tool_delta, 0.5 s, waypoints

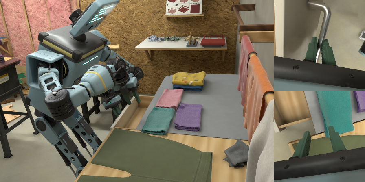R -51 530 1175, 32 93 17, 92 -26 -30, 40. L -158 758 1468, 40 89 -23, -86 45 25, 12. Base. Camera 1512, -3 38 93, 100 7 0

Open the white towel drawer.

R500500500 L500517496494500501494
